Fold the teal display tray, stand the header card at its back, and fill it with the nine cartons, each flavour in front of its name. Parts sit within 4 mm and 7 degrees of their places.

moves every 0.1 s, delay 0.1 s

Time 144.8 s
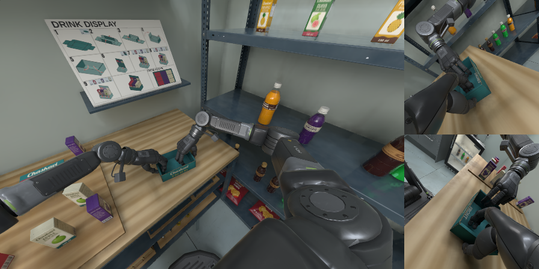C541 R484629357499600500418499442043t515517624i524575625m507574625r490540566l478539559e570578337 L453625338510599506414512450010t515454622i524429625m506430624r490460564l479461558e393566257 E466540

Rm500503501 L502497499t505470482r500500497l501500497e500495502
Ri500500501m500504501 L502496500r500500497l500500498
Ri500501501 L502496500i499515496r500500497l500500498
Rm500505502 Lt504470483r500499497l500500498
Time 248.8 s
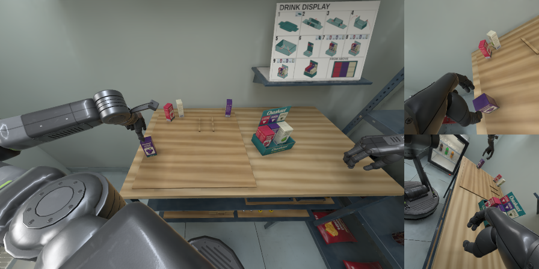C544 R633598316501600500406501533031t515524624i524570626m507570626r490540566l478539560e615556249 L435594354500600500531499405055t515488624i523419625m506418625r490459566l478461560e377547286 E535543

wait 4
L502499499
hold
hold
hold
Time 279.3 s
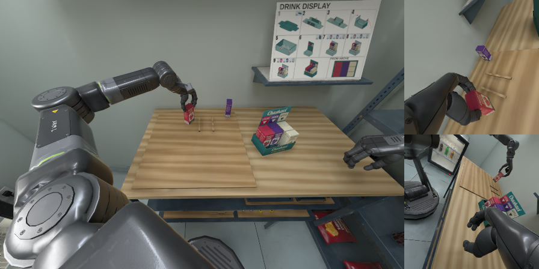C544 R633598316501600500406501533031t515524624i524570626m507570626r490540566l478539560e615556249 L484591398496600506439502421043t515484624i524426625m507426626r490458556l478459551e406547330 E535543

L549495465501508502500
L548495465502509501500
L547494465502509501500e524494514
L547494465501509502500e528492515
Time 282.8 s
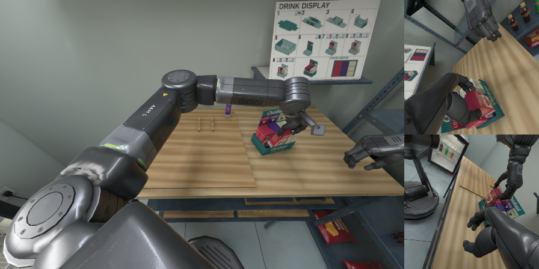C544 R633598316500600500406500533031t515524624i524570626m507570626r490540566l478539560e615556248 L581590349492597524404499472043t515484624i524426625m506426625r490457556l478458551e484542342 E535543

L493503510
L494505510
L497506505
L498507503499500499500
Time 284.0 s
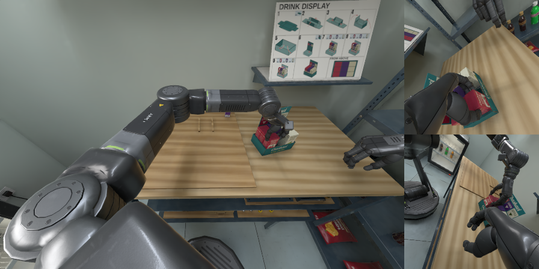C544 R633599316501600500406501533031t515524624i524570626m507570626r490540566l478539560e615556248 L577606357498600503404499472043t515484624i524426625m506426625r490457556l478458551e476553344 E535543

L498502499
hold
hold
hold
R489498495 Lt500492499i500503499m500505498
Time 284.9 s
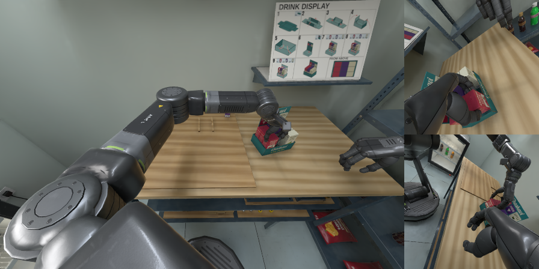C544 R626598313501600500406501533031t515524624i524570626m507570626r490540566l478539560e620562239 L577607357499600503404499472046t515486624i524425625m506425625r490457556l478458551e476554345 E535543

R451496480 L497477498500499500500t500503500i500497500m500498500
R451497480e507509476 L492465495499492499500t500507500i500491500m500491500r500501504l501502503e495479502
R452497480 L486457491499483499500t500505500m500491500l500501503
R455497481 L482454488499477499500m500493500r500502507l500501503
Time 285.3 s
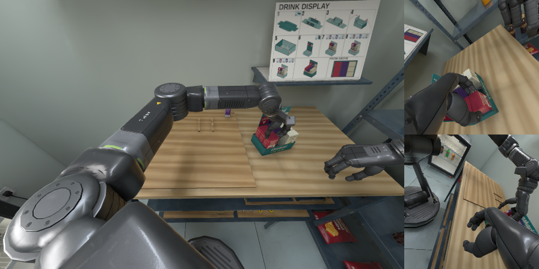C544 R607597305501600500406501533031t515524624i524570626m507570626r490540566l478539560e624568226 L576599356499600502405499468053t515489624i524421626m506421625r490458556l478458551e474550345 E535543

R459496483 L481454486499475499500r500501504l501502506
R465498486 L483460488499478499500
R472498489 L487467490499482500500i499500500r500500502l501501504
R480498492 L490477493499487500500r500500502l500500502
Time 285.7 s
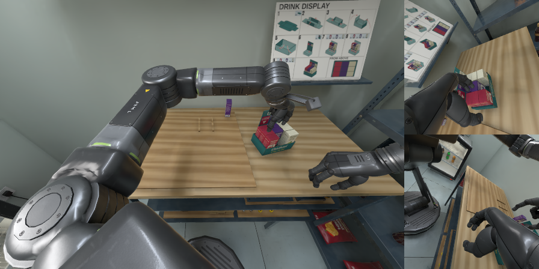C544 R590596298501600500406501533031t515524624i524570626m507570626r490540566l478539560e625570221 L569581351500600501420501440063t515492624i524415625m506414625r490459562l479461557e471539346 E535543

R487498495 L493484494499492500500r500500502e500488498
R493499497 L496491497500496500500r500500502e500490498
Le501496499
hold
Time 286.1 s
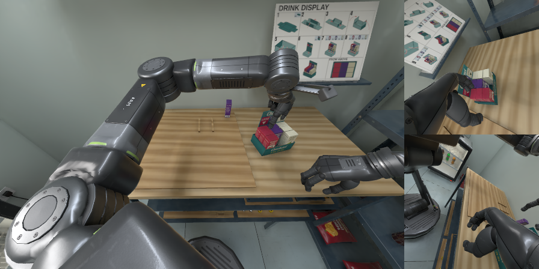C544 R584597296501600500406501533031t515524624i524570626m507570626r490540566l478539560e625571220 L567574349501600500429501429063t515492624i523415625m506414625r490459565l478461559e470534345 E535543

R499497500 L499498500500500500500
hold
B502497497
B509489488
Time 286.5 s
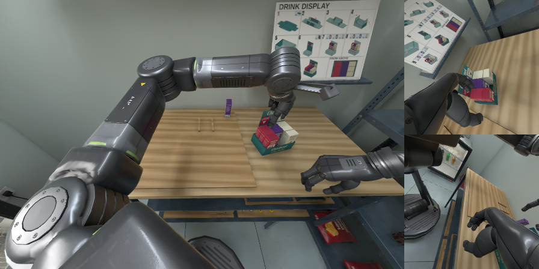C544 R584596296500600500406500533031t515524624i524570626m507570626r490540566l478539560e625571220 L566574349500600500429500429063t515492624i523415625m506414625r490459565l478461559e471534344 E535543

B519477475
B527466464
B531460459
B531461459
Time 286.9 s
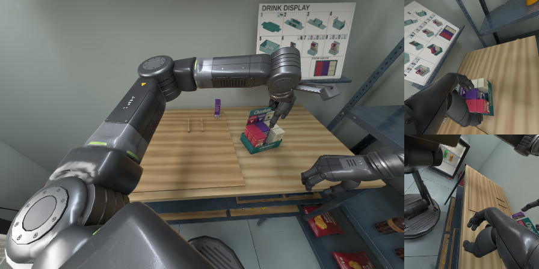C544 R585596295501600500406501533031t515524624i524570626m507570626r490540566l478539560e628571220 L568573349501600500429501429063t515492624i523415625m506414625r490459565l478461559e474534344 E535543

B526467465
B517478476
B508490489
B508493491
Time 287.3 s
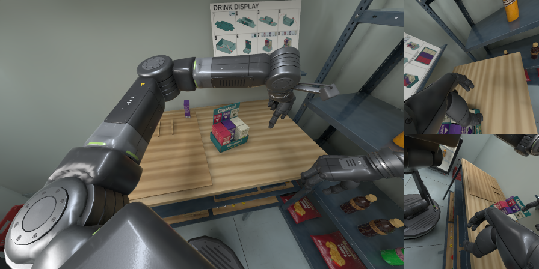C544 R583597295500600500406500533031t515524624i524570626m507570626r490540566l478539560e623570219 L566574349499600500429499429063t515492624i523415625m506414625r490459565l478461559e469533344 E534543

B517486481
B528476469
B536468460
B538465458
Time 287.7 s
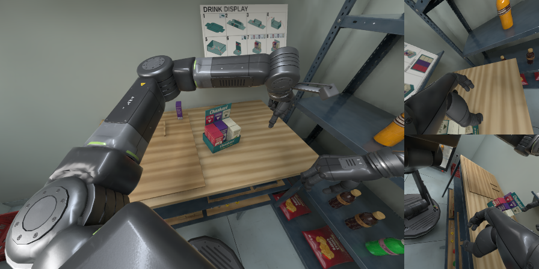C544 R585595296502600500406502533031t515524624i524570626m507570626r490540566l478539560e629571221 L568573350501600500429501429063t515492624i523415625m506414625r490459565l478461559e475534345 E535543

B535468461
B525477472
B513488485
hold
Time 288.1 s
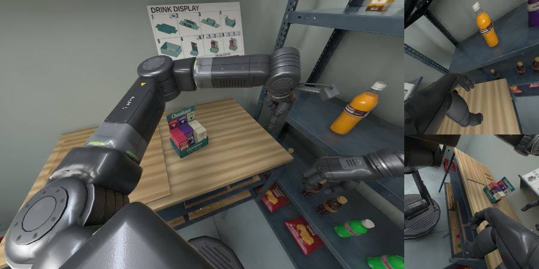C544 R583597295499600500406500533031t515524624i524570626m507570626r490540566l478539560e623570218 L566575349499600500429499429063t515492624i523415625m506414625r490459565l478461559e470533344 E534543

hold
hold
hold
hold
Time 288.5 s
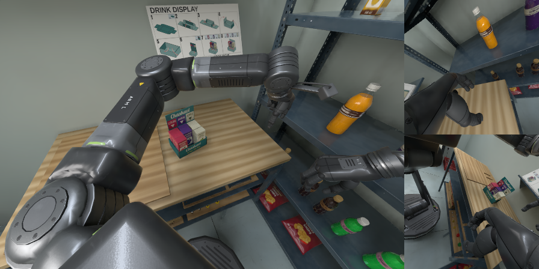C544 R584595296501600500406501533031t515524624i524570626m507570626r490540566l478539560e627571220 L566573349501600500429501429063t515492624i523415625m506414625r490459565l478461559e471534345 E535543

hold
hold
hold
hold
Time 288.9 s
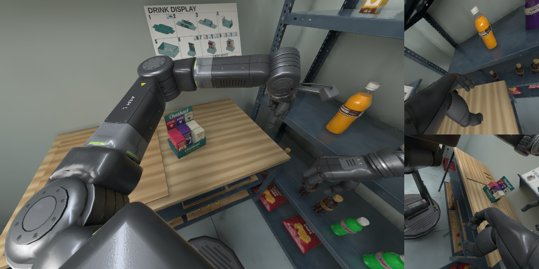C544 R584596296500600500406500533031t515524624i524570626m507570626r490540566l478539560e625571220 L566574349500600500429500429063t515492624i523415625m506414625r490459565l478461559e470534344 E535543

hold
L498490498500499500500
L496484494500497500500
L491488486500489500500
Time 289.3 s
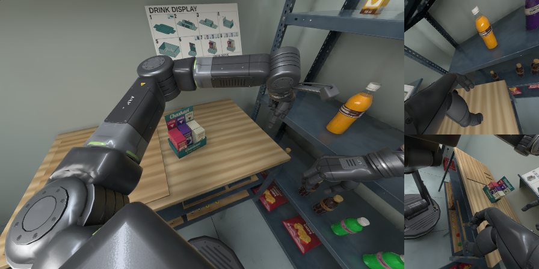C544 R584596296500600500406500533031t515524624i524570626m507570626r490540566l478539560e625571220 L566573349500600500430500429063t515492624i523415625m506414625r490459565l478461559e471533344 E535543

L486500479500482500500
L485507478500480500500
L487509481500482500500
L490507486500487500500
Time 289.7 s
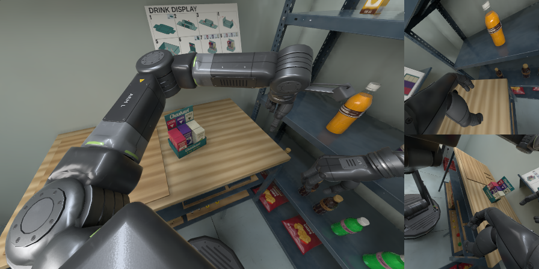C544 R584596296500600500406500533031t515524624i524570626m507570626r490540566l478539560e625571220 L562571342500600500446501416063t515492624i523415625m506414625r490459565l478461559e472530344 E535543

L493504491500492500500
L496501495
L498500498
hold
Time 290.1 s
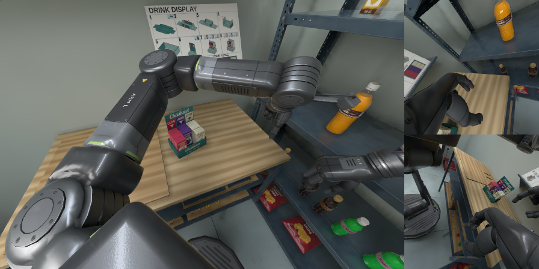C544 R584596296500600500406500533031t515524624i524570626m507570626r490540566l478539560e625571220 L559574338501600500458501409063t515492624i523415625m506414625r490459565l478461559e474530343 E535543

hold
B497503500
L499499499500499500500 B487510498
B475518497
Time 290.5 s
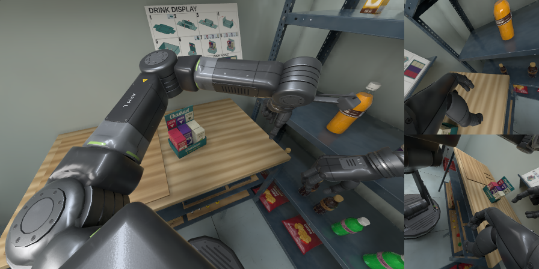C544 R584596296500600500406500533031t515524624i524570626m507570626r490540566l478539560e625571220 L559574338500600500458500409063t515492624i523415625m506414625r490459565l478461559e473530343 E535543

B470522496
B474519497
B486511498
hold
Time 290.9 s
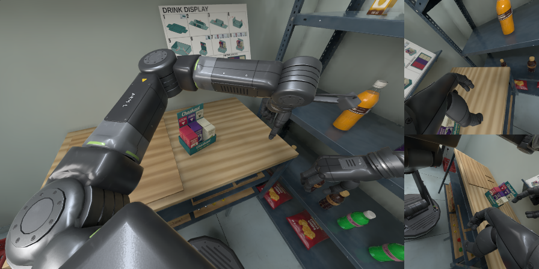C544 R585595296501600501406501533031t515524624i524570626m507570626r490540566l478539560e629571221 L559573338501600501459501409063t515492624i523415625m506414625r490459565l478461559e477530345 E535543

hold
hold
hold
hold
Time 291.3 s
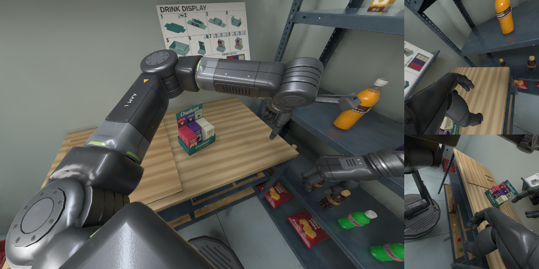C544 R584597296500600500406500533031t515524624i524570626m507570626r490540566l478539560e623571219 L559574338500600500459500409063t515492624i523415625m506414625r490459565l478461559e473530342 E534543

hold
hold
hold
L501500501
